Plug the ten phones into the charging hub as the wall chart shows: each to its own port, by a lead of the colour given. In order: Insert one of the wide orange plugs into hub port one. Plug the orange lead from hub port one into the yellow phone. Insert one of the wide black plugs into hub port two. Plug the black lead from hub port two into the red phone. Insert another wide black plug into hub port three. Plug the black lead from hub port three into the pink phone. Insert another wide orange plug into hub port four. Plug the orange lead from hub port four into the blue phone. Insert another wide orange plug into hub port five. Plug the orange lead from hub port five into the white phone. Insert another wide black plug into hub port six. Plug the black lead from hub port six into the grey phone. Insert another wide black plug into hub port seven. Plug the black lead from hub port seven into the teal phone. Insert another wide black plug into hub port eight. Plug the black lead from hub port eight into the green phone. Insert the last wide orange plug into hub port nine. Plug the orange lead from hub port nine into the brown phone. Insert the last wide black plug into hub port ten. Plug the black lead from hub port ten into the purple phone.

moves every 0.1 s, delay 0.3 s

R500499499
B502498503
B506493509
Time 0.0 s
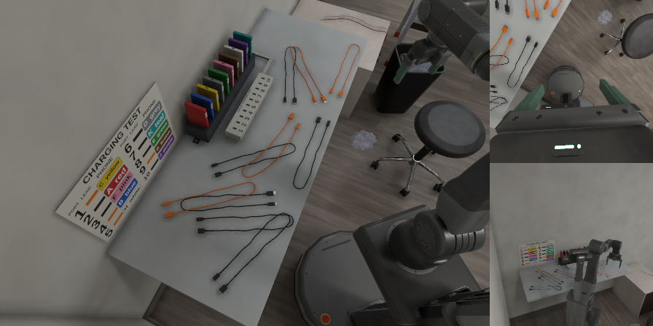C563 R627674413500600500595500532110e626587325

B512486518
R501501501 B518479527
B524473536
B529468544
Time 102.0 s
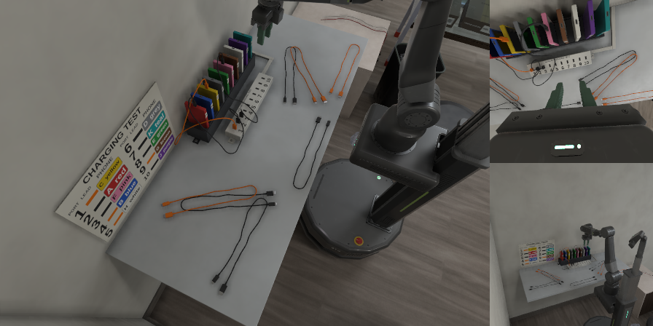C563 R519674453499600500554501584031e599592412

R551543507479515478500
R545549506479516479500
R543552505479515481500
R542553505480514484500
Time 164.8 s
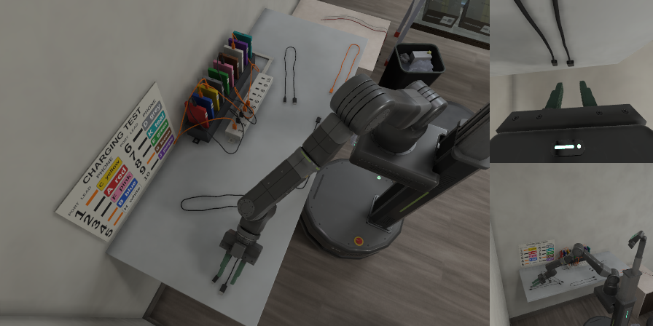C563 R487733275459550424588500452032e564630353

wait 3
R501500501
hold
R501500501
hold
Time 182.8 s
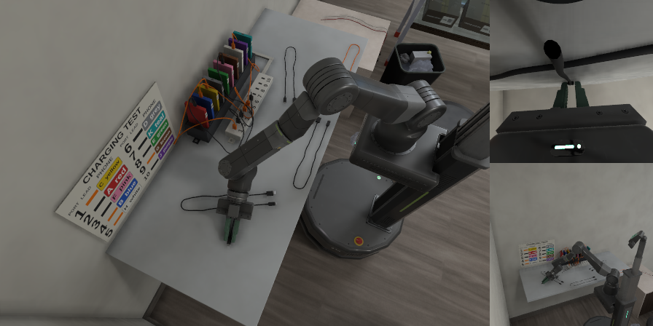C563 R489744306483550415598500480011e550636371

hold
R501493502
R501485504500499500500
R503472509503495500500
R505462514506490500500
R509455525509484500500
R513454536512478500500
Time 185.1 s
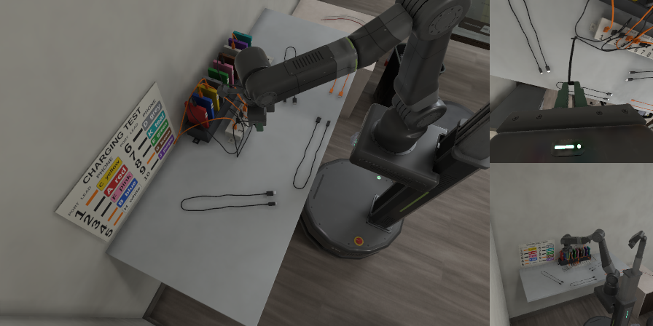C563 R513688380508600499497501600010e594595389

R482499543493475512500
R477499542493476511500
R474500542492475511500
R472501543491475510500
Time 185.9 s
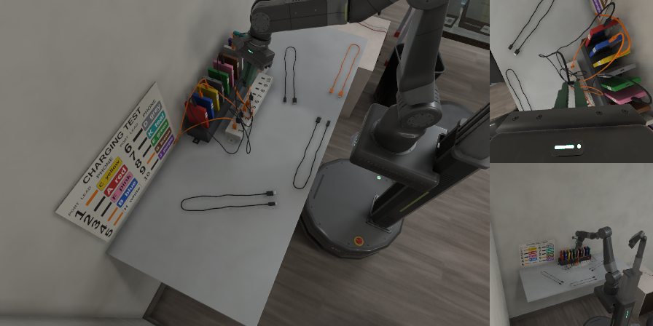C563 R500688421476593471423500564010e593594409

R479513509498496502500
R481506508
R487502506
R493501503
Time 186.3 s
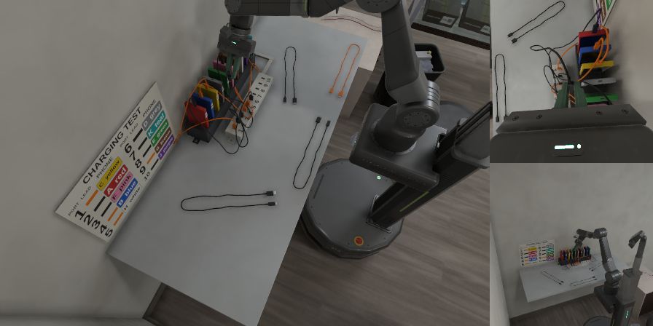C563 R487696432480587455409501542010e576606420

R497500501
hold
hold
R501499500
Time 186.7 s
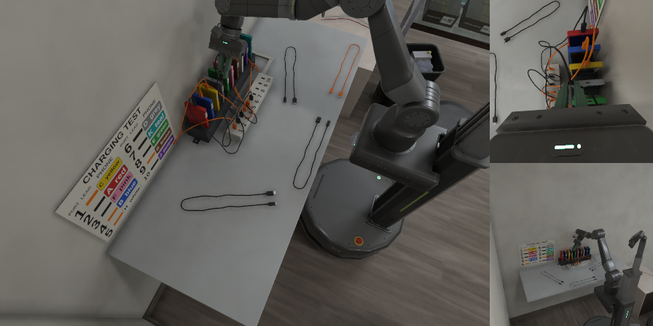C563 R480698435479586454409500541010e570611423

hold
hold
hold
hold
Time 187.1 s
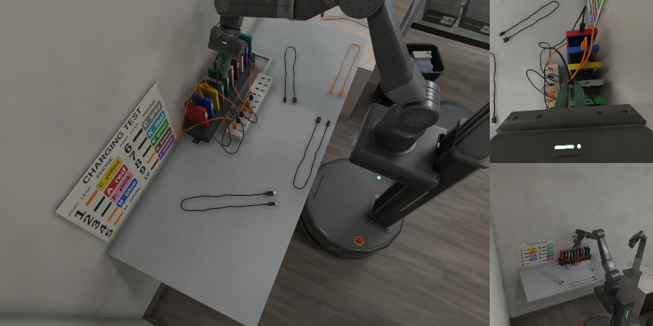C563 R480698435479586454409500541010e570611423

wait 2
R495500503500499501500
R489501505
R486501506
R488500506500500501500
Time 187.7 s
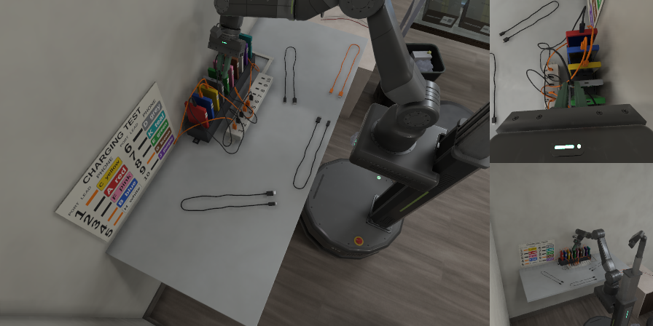C563 R480698435479586454409500541010e570611423

R491500504
R494500503500500501500
R497501502
R499502501
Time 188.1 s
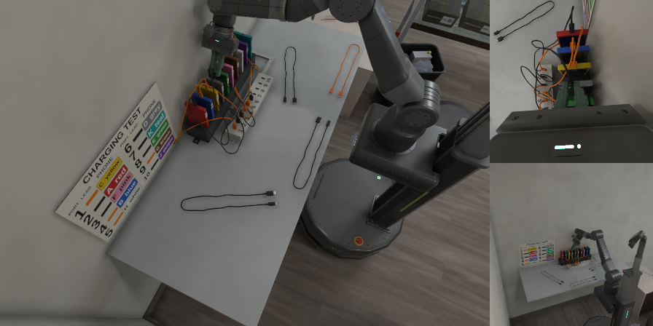C563 R474699438479586454408499540010e566615425

R500502500
R501503500
R501505500
R501508500
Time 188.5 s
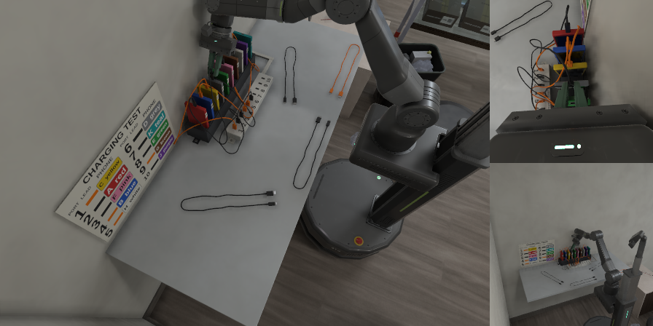C563 R472700438478586454408498540010e564617425

R501510500
R501511500
hold
hold
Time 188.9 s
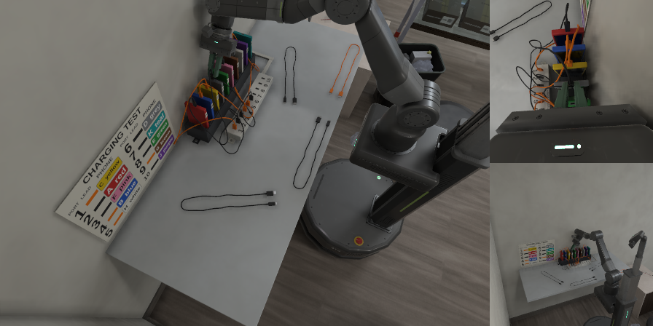C563 R472701438477586453409498540010e564617426

R501503499
R501499499
R501498499
hold
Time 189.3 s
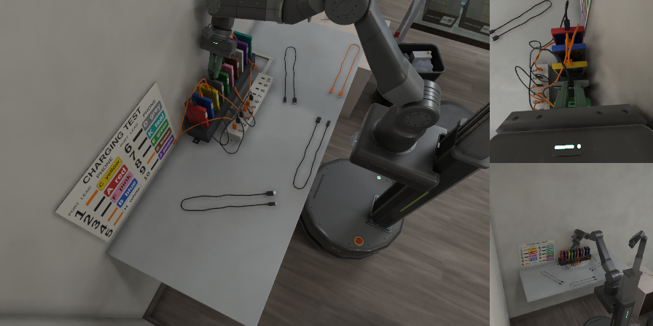C563 R472702438477585453408498540010e563618426

R502498500
hold
R501498500500500500510
R501498500500500500509
hold
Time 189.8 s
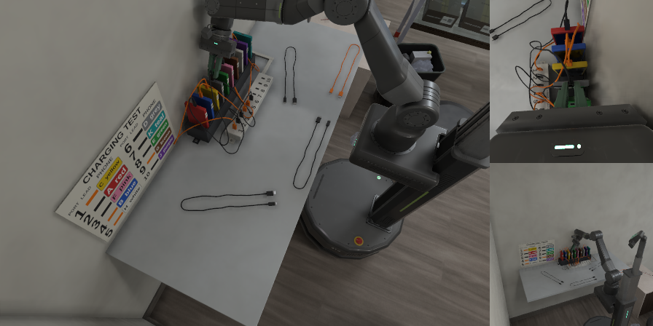C563 R472702438478586454408498540010e563618425

hold
R501499500
R503493503
R505484507499500499500
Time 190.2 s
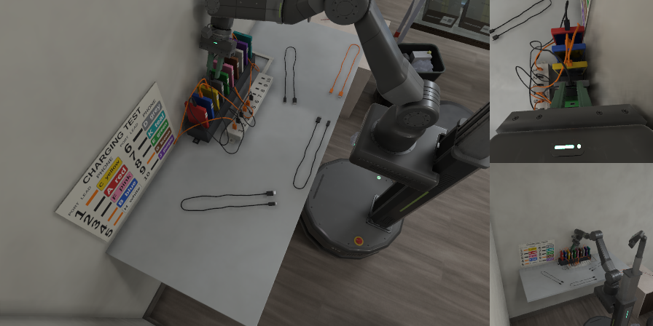C563 R472701438478586454408498540020e563617425

R508471514501500498500
R510461518504500498500
R512456519510500496500
R517458518517501492512
R531466510521509489500
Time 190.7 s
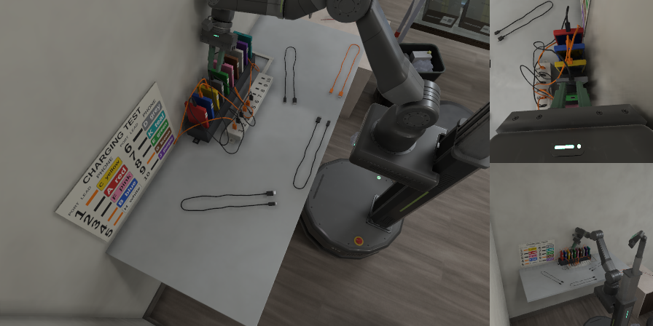C563 R474695442480587454409500540019e565616426

R546476501523520488500
R555487493520529487500
R557496488514535488500
R556500488507538492500
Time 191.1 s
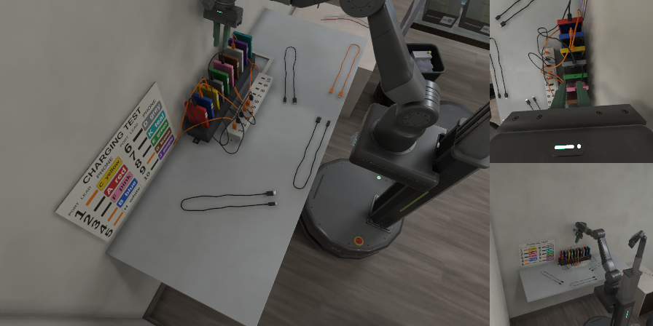C563 R482677449488596475411501546019e573608421

R554501488503540496500
R552504490501541499500
R549508492500541500500
R546514496499541500500
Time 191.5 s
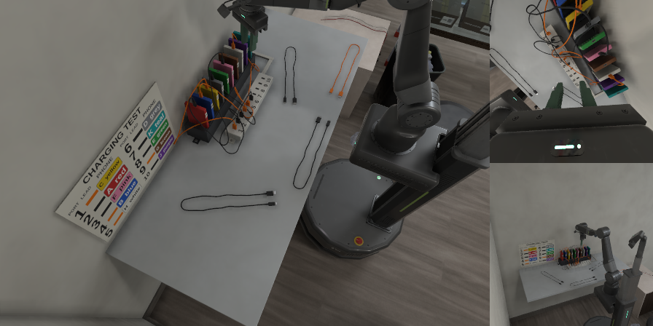C563 R506674444499600499444500583031e591595411

R542520500499541499500
R536527504499540496500
R530532508497539493500
R523534511493537488500
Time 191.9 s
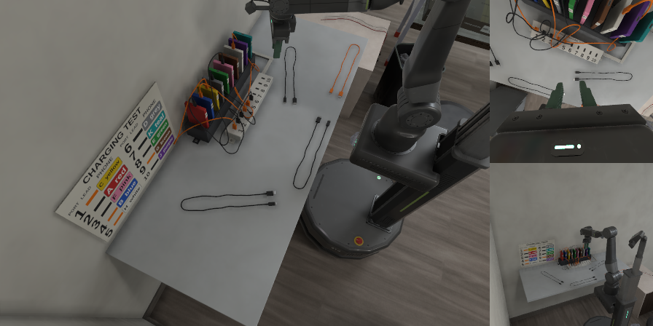C563 R527678441499600500504500600031e609589408

R518534512487534483500
R513534513482530481500
R510533514478528481500
R509533514475527483500
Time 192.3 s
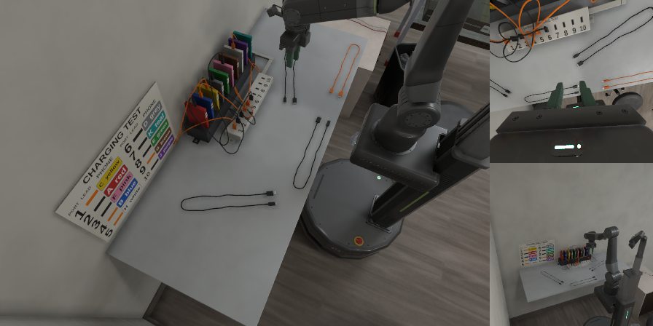C563 R541691444508599493560501580031e608589410

R509535514472526485500
R510538515470525488500
R511540515471524492500
R510541511477519495500
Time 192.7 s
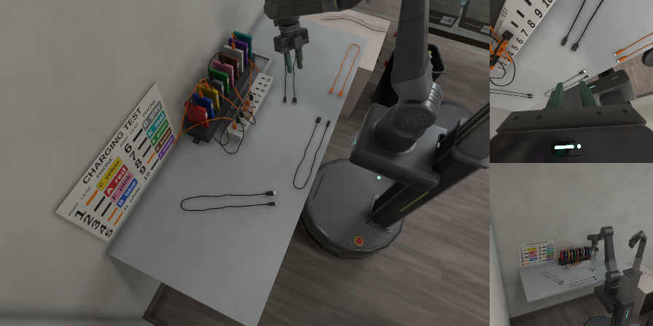C563 R546706449523586454589500546031e589600428

R508541505485512498500
R505532496493506499500
R503521492499502500500
R502511492
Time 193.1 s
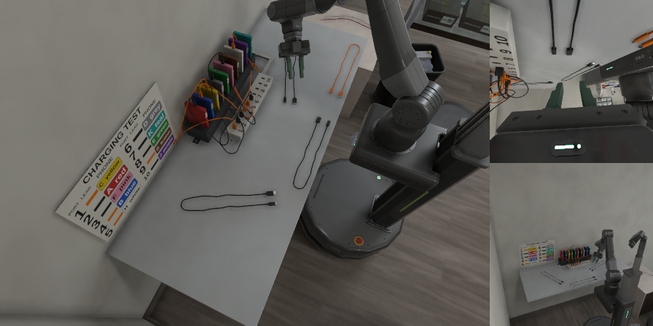C563 R550724456510555417599500512031e578619455

R501506494
R500503497
hold
hold
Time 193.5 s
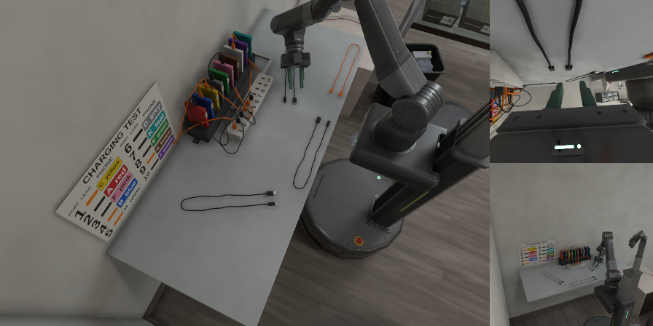C563 R551735454506550413600500507031e575627461

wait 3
R500500498
hold
hold
R501499499
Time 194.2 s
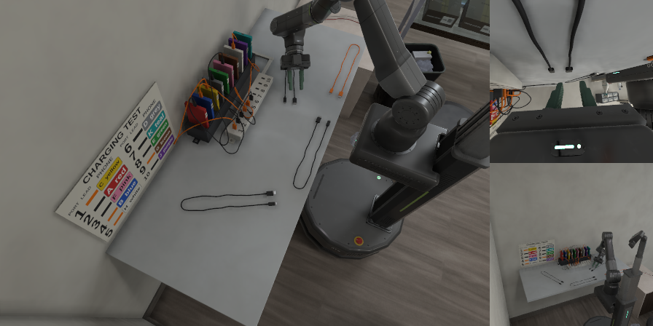C563 R551736453506550414600500507031e575627461

hold
R501500498500501500493
R500503496500502500500
R500506494500504500500
R500509491500507500500
R501511490500508500500
